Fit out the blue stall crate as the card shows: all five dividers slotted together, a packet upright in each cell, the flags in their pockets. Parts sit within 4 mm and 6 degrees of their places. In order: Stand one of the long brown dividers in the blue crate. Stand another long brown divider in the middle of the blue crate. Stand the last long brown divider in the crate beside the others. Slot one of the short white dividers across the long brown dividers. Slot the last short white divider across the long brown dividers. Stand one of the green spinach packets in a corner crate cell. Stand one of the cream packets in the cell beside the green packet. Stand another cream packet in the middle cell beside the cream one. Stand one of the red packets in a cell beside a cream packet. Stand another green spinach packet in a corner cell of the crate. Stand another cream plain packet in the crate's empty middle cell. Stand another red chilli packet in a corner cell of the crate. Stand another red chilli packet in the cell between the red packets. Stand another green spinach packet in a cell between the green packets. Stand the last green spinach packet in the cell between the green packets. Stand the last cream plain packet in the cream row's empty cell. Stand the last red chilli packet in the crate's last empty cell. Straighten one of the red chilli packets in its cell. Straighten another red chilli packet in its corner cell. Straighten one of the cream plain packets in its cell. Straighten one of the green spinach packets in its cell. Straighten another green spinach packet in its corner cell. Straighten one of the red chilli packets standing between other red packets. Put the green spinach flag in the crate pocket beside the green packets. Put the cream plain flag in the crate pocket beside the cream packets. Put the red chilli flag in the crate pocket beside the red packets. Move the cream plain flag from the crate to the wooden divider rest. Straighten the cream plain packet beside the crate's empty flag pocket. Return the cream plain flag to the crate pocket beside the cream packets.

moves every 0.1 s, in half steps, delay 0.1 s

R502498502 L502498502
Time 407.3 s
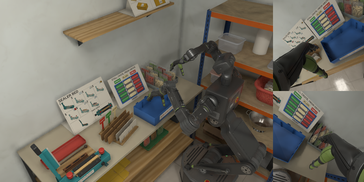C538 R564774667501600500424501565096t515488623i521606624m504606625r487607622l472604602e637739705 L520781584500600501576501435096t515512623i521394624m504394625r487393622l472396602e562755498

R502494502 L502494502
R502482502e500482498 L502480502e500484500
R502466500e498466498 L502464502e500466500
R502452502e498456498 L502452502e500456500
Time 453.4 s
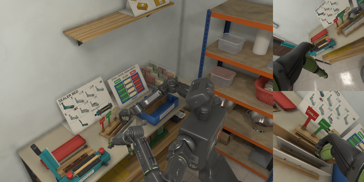C538 R457825575490599506416489553000t515540623i524552625m506552625r490539559l479539553e547755595 L466758458500600501582501443096t515512623i521394624m504394625r487393622l472396602e517732378

hold
hold
hold
hold
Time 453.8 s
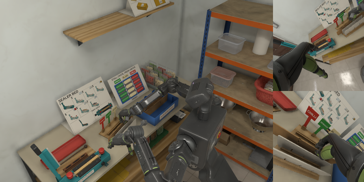C538 R457825575490599506416489553000t515540623i524552625m506552625r490538559l479539553e547755595 L466758458500600501582501443096t515512623i521394624m504394625r487393622l472396602e517732377

hold
hold
hold
R502474500
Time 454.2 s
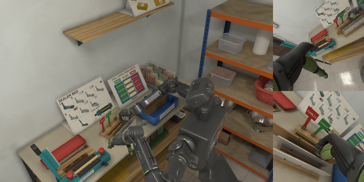C538 R457825575490599506416489553000t515540623i524552625m506552625r490538559l479539553e547755595 L466758458500600501582501443096t515512623i521394624m504394625r487393622l472396602e517732377

R504448501
R516430507
R528422517500502500500
R545420527
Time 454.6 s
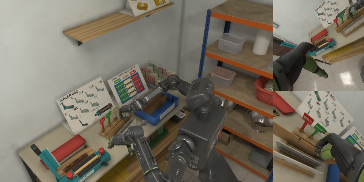C538 R458814576490599506416489553000t516540623i524552625m506552625r490538559l479539553e549749597 L466758458500600501582501443096t515512623i521394624m504394625r487393622l472396602e517732377

R561430538500504500500
R574456550500504500500
R583482556500504500500e575482546
R590496559500506498500e583488544
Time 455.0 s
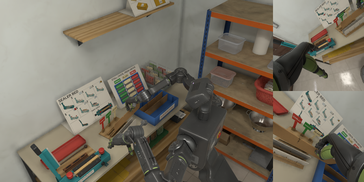C538 R472802585490599506417488555000t516540623i524552625m506552625r490538559l479539553e561741605 L466758458500600501582501443096t515512623i521394624m504394625r487393622l472396602e517732378

R590498557500506498500e586492539
R588500557500504500500
R588498557500504500500
R590498557500504498500
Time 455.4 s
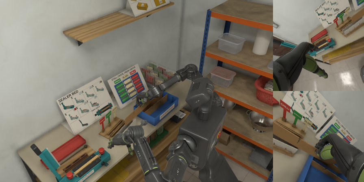C538 R491802598490599507420488558000t516540623i524552625m506552625r490538559l479539553e581739614 L466758458500600501582501443096t515512623i521394624m504394625r487393622l472396602e517732377

R590498557500504500500
R590500557500506500500
R588500557
R588498557500504498500
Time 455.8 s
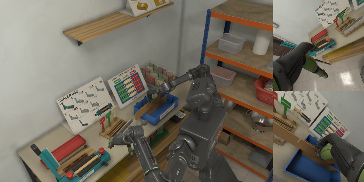C538 R511801610490599507422488561000t516540623i524552625m506552625r490538559l479539553e604742618 L466758459500600501582501443096t515512623i521394624m504394625r487393622l472396602e517732377

R588498557500506500500
R580500553500506500500
R571500546
R557502537500502500500
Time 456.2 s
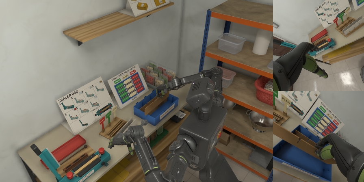C538 R529801622490599508424488564000t516540623i524552625m506552625r490538559l479539553e626748616 L466758459500600501582501443096t515512623i521394624m504394625r487393622l472396602e517732377

R543504528500504500500
R524502515
hold
hold
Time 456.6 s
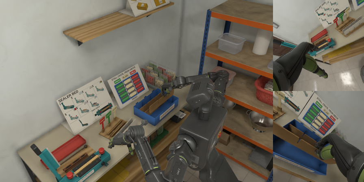C538 R537802627490599508425488565000t516540623i524552625m506552625r490538559l479539553e637752612 L467758459500600501582501443096t515512623i521394624m504394625r487393622l472396602e517732377

R498500500
hold
hold
R500498500
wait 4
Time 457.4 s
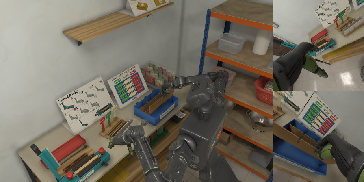C538 R537802627490599508425488565000t516540623i524552625m506552625r490538559l479539553e637751612 L466758459500600501582501443096t515512623i521394624m504394625r487393622l472396602e517732377

R498498500
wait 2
R500500498
hold
R498508502500498498500
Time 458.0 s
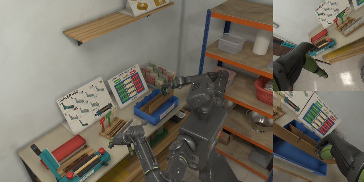C538 R536802627490599508425488565000t516540623i524552625m506552625r490538559l479539553e636751612 L466758459500600501582501443096t515512623i521394624m504394625r487393622l472396602e517732377

R497520507499498496500
R497530507
R498532502500500498500
R500524500
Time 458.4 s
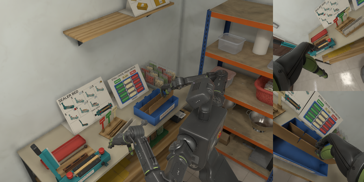C538 R536806628492599507424489564000t516540623i524552625m506552625r490538559l479539553e635752613 L466758459500600501582501443096t515512623i521394624m504394625r487393622l472396602e517732377

R500510500
hold
hold
hold
hold
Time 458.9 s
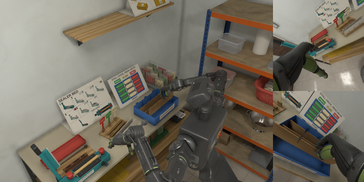C538 R536809628493599507424490564000t516540623i524552625m506552625r490538559l479539553e634752613 L466758459500600501582501443096t515512623i521394624m504394625r487393622l472396602e517732377

R500500500
R502504500498500500500
R502508500
R500512500
R500516500e498496500
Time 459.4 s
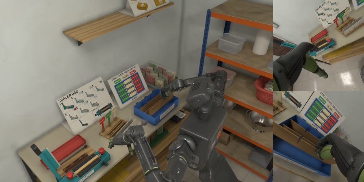C538 R536811628492600506424490565000t516540623i524552625m506552625r490538559l479539553e634752613 L466758459500600501582501443096t515512623i521394624m504394625r487393622l472396602e517732377

R502518500e498496500
R500512498
hold
hold
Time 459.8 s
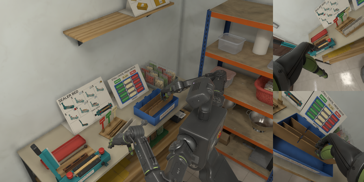C538 R536814628492600507424490565000t515540623i524552625m506552625r490538559l479539553e634752613 L466758459500600501582501443096t515512623i521394624m504394625r487393622l472396602e517732377

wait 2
R500510500500498502500
R500524500
R500538500
R498544498
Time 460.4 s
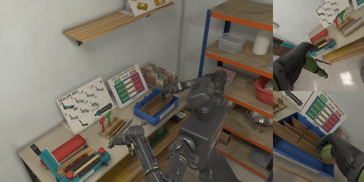C538 R536817628492599507424489564000t515540623i524552625m506552625r490538559l479539553e634752613 L466758459500600501582501443096t515512623i521394624m504394625r487393622l472396602e517732377

R498540500
R500530500
R502516500
hold
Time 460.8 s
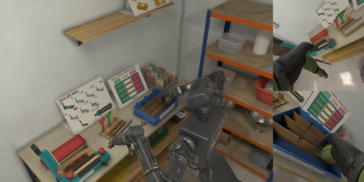C538 R536825628492599506424489564000t516540623i524552625m506552625r490538559l479539553e631754614 L466758459500600501582501443096t515512623i521394624m504394625r487393622l472396602e517732377

hold
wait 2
Rt502518492i497491496m499491495
Rt499500500i500499500m500499500
Rt500498500i500502500m500502500
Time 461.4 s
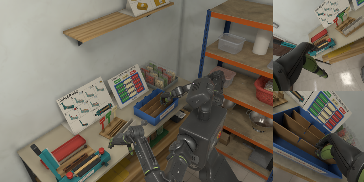C538 R536826628491599507424489564000t516540623i524552625m506552625r490538559l479539553e631754614 L466758458500600501582501443096t515512623i521394624m504394625r487393622l472396602e517732377

Rt500496500i501504500m500504500
R500500500t500490500i502513501m500512500r500500502l500500502
Rt500482501i500518500m500519500r500501504l500500503
Rt500488501i499514500m500514500r500500503l500499503
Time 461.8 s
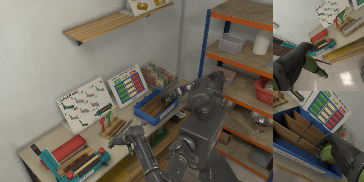C538 R536826628492599507424489564014t515532624i525561626m506561625r490538560l479539554e631754614 L466758459500600501582501443096t515512623i521394624m504394625r487393622l472396602e517732377

Ri499506499r500502504l500500502
Ri499501500m500501500l500500502
Rr500501503l501500502
hold
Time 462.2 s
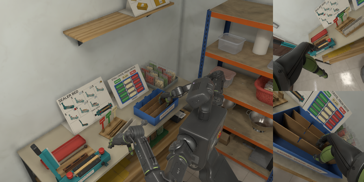C538 R536826628492599507424489564033t515523624i524571625m506571625r490540565l479539557e631754614 L466758459500600501582501443096t515512623i521394624m504394625r487393622l472396602e517732377

Rr500500501l500500502
R500482500
R500456500
R500430500
R500408498
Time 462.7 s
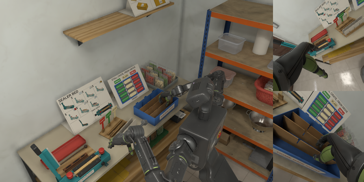C538 R536822628492599507424489564033t515523624i523571625m506571625r490540566l478539559e632753614 L466758459500600501582501443096t515512623i521394624m504394625r487393622l472396602e517732377

R500398500
R500396498
R500400500
R500410500e498480498
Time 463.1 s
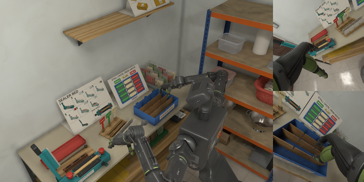C538 R536800628491599507424489564033t515523624i523571625m506571625r490540566l478539559e636751612 L466758459500600501582501443096t515512623i521394624m504394625r487393622l472396602e517732377

R500424500e494476499
R500438500e496484501
R500460500
hold
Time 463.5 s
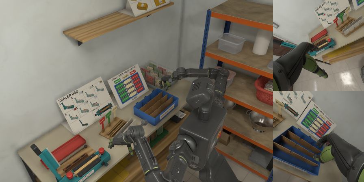C538 R536783628491599507424489564033t515523624i523571625m506571625r490540566l478539559e635747612 L466758459500600501582501443096t515512623i521394624m504394625r487393622l472396602e517732377

R498496500
hold
hold
hold
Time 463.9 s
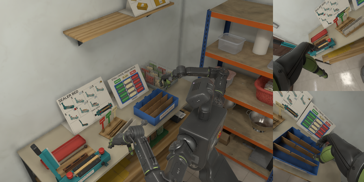C538 R536781628492599507424489564033t515523624i523571625m506571625r490540566l478539559e635747612 L466758459500600501582501443096t515512623i521394624m504394625r487393622l472396602e517732377

R495498495496502503500
R485496485491502506500
R474494475484500510500
R464492465476500513500
R456490454471502516500
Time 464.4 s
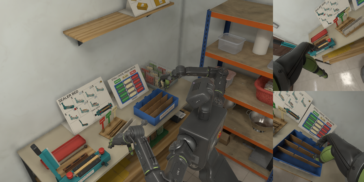C538 R533781625487599500425490565033t515523624i523571625m506571625r490540566l478539559e633746613 L466758459500600501582501443096t515512623i521394624m504394625r487393622l472396602e517732377

R447484444463504520500
R441476433454504522500e469480507
R435470424446506524500
R429460415437508523500
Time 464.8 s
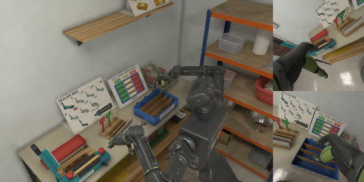C538 R521777611473593473427499568033t515523624i523571625m506571625r490540566l478539559e628743614 L466758459500600501582501443096t515512623i521394624m504394625r487393622l472396602e517732377

R428450409429510523500
R427440405421512521500e452482506
R427430405411514516500e446476503
R426418409402516512500e439482503
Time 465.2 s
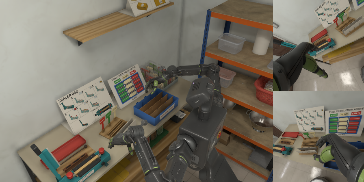C538 R504766590456561434431524568033t515523624i523571625m506571625r490540566l478539559e618739616 L466758459500600501582501443096t515512623i521394624m504394625r487393622l472396602e517732377

R425412416395518508500e439488503
R426408428390520501500e434488499
R426408440382520494500e432490496
R427412454377520489500e429492492
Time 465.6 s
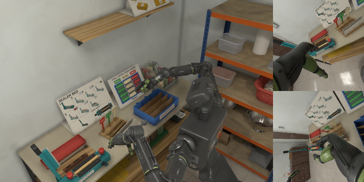C538 R486745571443498418437565542033t515523624i523571625m506571625r490540566l478539559e604735617 L466758459500600501582501443096t515512623i521394624m504394625r487393622l472396602e517732377

R424424471374520482500
R423438483370520476500
R425460493370520472500
R426482499369520468500
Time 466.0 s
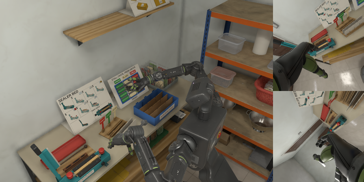C538 R468726565428444460449583475033t515523624i523571625m506571625r490540566l478539559e587734614 L466758458500600501582501443096t515512623i521394624m504394625r487393622l472396602e516732377

R429504505368522464500
R437512511368526466500e431504472
R448512523371530472500e441500472
R461510531377534477500e449498472
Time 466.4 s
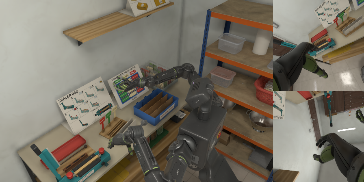C538 R451726569413459529455537419033t515523624i523571625m506571625r490540566l478539559e571735609 L466758458500600501582501443096t515512623i521394624m504394625r487393622l472396602e516732377

R473516528381536480500e453498471
R483526518388538483500e455500471
R491534506394538483500e459498470
R499542494400538482500e461496469
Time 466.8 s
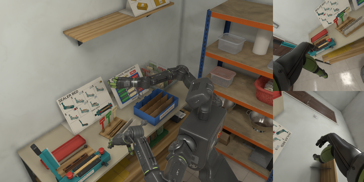C538 R444733576425519564434472430033t515523624i523571625m506571625r490540566l478539559e561735603 L466758458500600501582501443096t515512623i521394624m504394625r487393622l472396602e516732377

R505546485408540482500e463498469
R512552479416540481500e465500471
R517560474424540479500e467500470
R521562471434540479500e470502472
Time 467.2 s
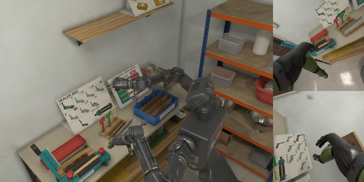C538 R445746572450570550415451483033t515523624i523571625m506571625r490540566l478539559e553734597 L466758458500600501582501443096t515512623i521394624m504394625r487393622l472396602e516732377

R522558469445538479500e472506473
R524552468455534479500e474502473
R524544470463530479500e479502476
R525534474470526482500e481502479
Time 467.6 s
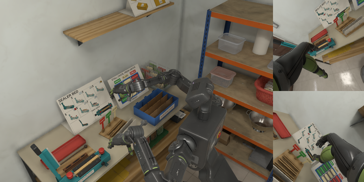C538 R450761564474594524410468528033t515523624i523571625m506571625r490540566l478539559e547735592 L466758458500600501582501443096t515512623i521394624m504394625r487393622l472396602e516732377

R522528477475522487500e484502483
R519520482481518490500
R514512487488512492500
R509506494493508495500
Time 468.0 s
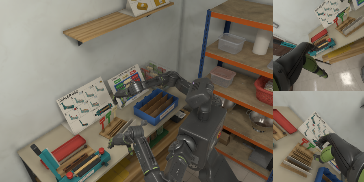C538 R455768559488599508414485548033t515523624i523571625m506571625r490540566l478539559e544736588 L466758458500600501582501443096t515512623i521394624m504394625r487393622l472396602e516732377

hold
hold
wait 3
R506496501
hold
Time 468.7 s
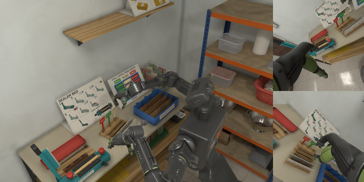C538 R456769558490599506415489552033t515523624i523571625m506571625r490540566l478539559e543736588 L466758458500600501582501443096t515512623i521394624m504394625r487393622l472396602e516732378

hold
hold
R504526507t500505500i500490500m500490500
R503558514500502500500
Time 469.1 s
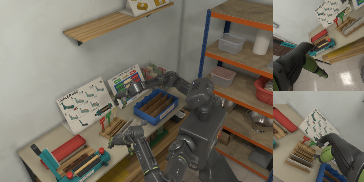C538 R456769558490599506415488552033t515523624i523571625m506571625r490540566l478539559e544736588 L466758458500600501582501443096t515512623i521394624m504394625r487393622l472396602e516732377

R502586512t500505500i500494500m500495500e501540512
R503600505t500504500i500497500m500497500
R504606501t499504500
R504606499t499504500
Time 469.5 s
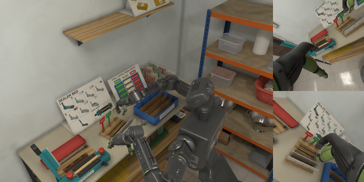C538 R456789560490599506416489553018t516529625i524562626m506562625r490540566l478539559e544745591 L466758459500600501582501443096t515512623i521394624m504394625r487393622l472396602e516732378

R502598500t500506499i500497499m500497499e496548499
R502586502t500502500i500500499m501500500
R502568502i500501500
R504552501m500501500
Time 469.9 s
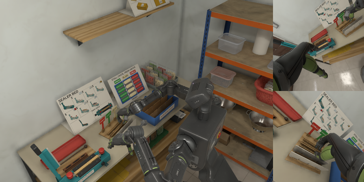C538 R456810560491599506416489553011t515533624i524560625m507560625r490540566l478539559e544756591 L466758458500600501582501443096t515512623i521394624m504394625r487393622l472396602e516732378

R504528501
hold
hold
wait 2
R500516500
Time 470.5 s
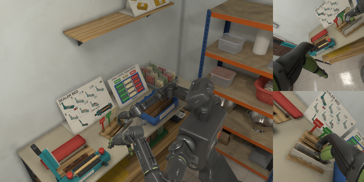C538 R457816560490599505416489553013t515533625i524561625m506561625r490540566l478539559e544761591 L466758458500600501582501443096t515512623i521394624m504394625r487393622l472396602e516732378

R498534500502498500500
R500540500
R502534500
R502520500
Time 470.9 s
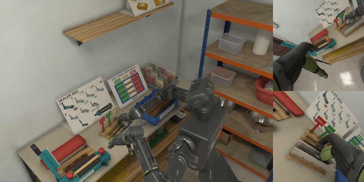C538 R456822560491599506415489552013t515533625i524561625m506561625r490540566l478539559e543764590 L466758458500600501582501443096t515512623i521394624m504394625r487393622l472396602e516732378

hold
hold
Rt500506500i500495500m500496500
hold
